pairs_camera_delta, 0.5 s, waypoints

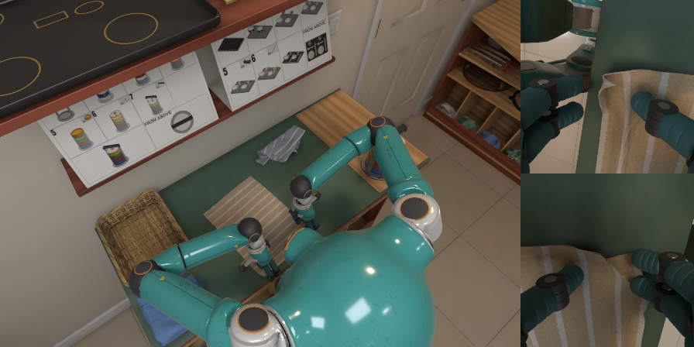R 157 189 1219, 13 63 77, 68 51 -53, 35, tips 0 -27 145, 12 26 146, -12 25 146. L 20 325 1132, 21 69 69, -66 -41 62, 35, tips 0 27 145, 12 -25 146, -12 -26 146. Base. Camera 1148, -3 -56 -83

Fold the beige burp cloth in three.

R: position x=+0 y=-5 z=-19 rotation rx=+4.2 ry=-3.5 rz=+2.2 grip=-1 thumb thumb_x=+0 thumb_y=+0 thumb_z=+0 index index_x=+0 index_y=-1 index_z=+0 middle middle_x=+0 middle_y=+0 middle_z=+0 | L: position x=+4 y=-19 z=-9 rotation rx=+6.4 ry=-5.0 rz=+3.1 grip=-1 thumb thumb_x=+0 thumb_y=+0 thumb_z=+0 index index_x=+0 index_y=+1 index_z=+0 middle middle_x=+0 middle_y=+1 middle_z=+0 | base forward=+0 left=+0 turn_left=+0.0
